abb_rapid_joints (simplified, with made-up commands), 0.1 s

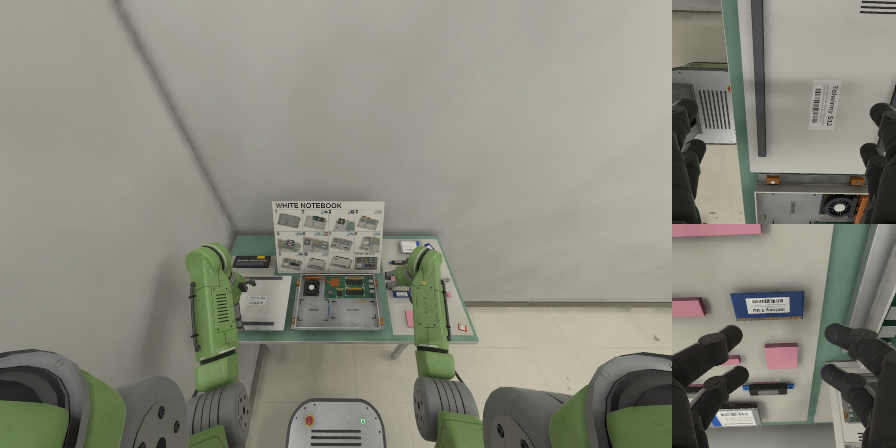R joints 6 -17 45 76 148 108 50, 512 -235 66, 27 1 -96, 0 100 1, 62, tips 19 -39 147, 18 39 147, -18 38 146, -18 -38 146. L joints 18 -28 62 77 124 143 -75, 407 304 118, 0 0 -100, 100 0 0, 126, tips 18 74 147, 18 -74 147, -18 -74 147, -18 74 147. Torso joints 826. Base. Camera 112 0 822, 68 0 -74, 0 -100 0
T_ROB_R: MoveAbsJ [6.4,-17.2,45.0,76.3,148.0,107.5,49.8], v10, fine, tool0;
T_ROB_R: g_MoveTo 62.3;
T_ROB_R: Set_thumb [18.8,-39.1,146.6];
T_ROB_R: Set_index [18.4,39.2,146.5];
T_ROB_R: Set_middle [-18.4,38.5,146.2];
T_ROB_R: Set_ring [-18.4,-38.4,146.2];
T_ROB_L: MoveAbsJ [18.3,-28.5,62.2,77.0,123.8,143.4,-74.6], v10, fine, tool0;
T_ROB_L: g_MoveTo 126.1;
T_ROB_L: Set_thumb [18.4,74.0,146.6];
T_ROB_L: Set_index [18.4,-74.1,146.5];
T_ROB_L: Set_middle [-18.4,-74.1,146.5];
T_ROB_L: Set_ring [-18.4,74.1,146.5];
Set_torso [826.1];
Set_base [0.0,0.0,0.0];

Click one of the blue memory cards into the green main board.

T_ROB_R: MoveAbsJ [7.8,-16.6,43.8,75.3,148.5,106.1,49.4], v150, fine, tool0;
T_ROB_R: g_MoveTo 62.2;
T_ROB_R: Set_thumb [18.8,-39.0,146.7];
T_ROB_R: Set_index [18.4,39.1,146.6];
T_ROB_R: Set_middle [-18.4,39.2,146.0];
T_ROB_R: Set_ring [-18.4,-38.7,146.1];
T_ROB_L: MoveAbsJ [18.3,-28.4,62.2,77.0,123.8,143.4,-74.6], v10, fine, tool0;
Set_base [-0.2,0.0,0.0];
